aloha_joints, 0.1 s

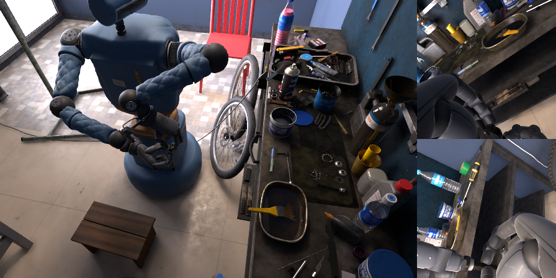R joints 82 -6 -89 71 -86 11 -93, 506 312 87, -42 91 3, 81 39 -44, 0, tips 17 37 107, 24 52 109, 6 45 63, -14 43 56. L joints 140 38 -124 108 101 -108 155, 508 306 142, 0 -1 -100, 15 -99 1, 10, tips 16 -34 124, 25 -61 125, 6 -59 124, -13 -42 59. Torso joints 216. Camera 1057 563 876, -63 -13 -76, -20 98 0
[2.442, 0.664, -2.166, 1.881, 1.756, -1.877, 2.713, 0.10, 0.016, -0.034, 0.124, 0.025, -0.061, 0.125, 0.006, -0.059, 0.124, -0.013, -0.042, 0.059, 1.424, -0.097, -1.555, 1.233, -1.504, 0.185, -1.617, 0.00, 0.017, 0.037, 0.107, 0.024, 0.052, 0.109, 0.006, 0.045, 0.063, -0.014, 0.043, 0.056, 0.216]

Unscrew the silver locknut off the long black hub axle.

[2.445, 0.617, -2.206, 1.791, 1.868, -1.896, 2.844, 0.07, 0.017, -0.036, 0.123, 0.025, -0.058, 0.124, 0.006, -0.059, 0.124, -0.013, -0.041, 0.062, 1.432, -0.097, -1.561, 1.235, -1.512, 0.181, -1.603, 0.00, 0.023, 0.051, 0.102, 0.023, 0.033, 0.090, 0.006, 0.045, 0.063, -0.013, 0.043, 0.056, 0.215]
